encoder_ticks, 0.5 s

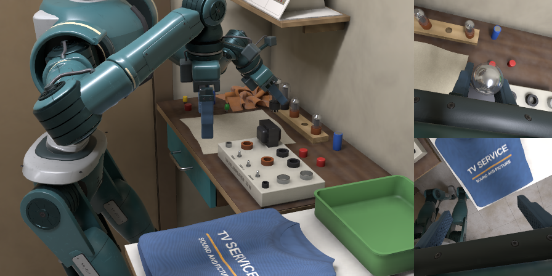R joints 103 76 -73 121 -70 113 -140, 330 -330 1119, 0 1 -100, 16 -99 -1, 110. L joints 41 34 -46 126 17 -116 71, 468 205 968, 58 28 -77, 42 -91 -2, 33. Torso joints 401. Base. Camera 457 -1409 1567, -10 91 -41, 99 11 -1
3224,2918,1215,3426,1246,3333,454,110,2520,2430,1526,3484,2238,734,2861,33,401,0,0,2048

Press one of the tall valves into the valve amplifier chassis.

3223,2919,1215,3427,1246,3332,454,110,2740,2323,1282,3348,2343,736,3063,0,401,0,0,2048
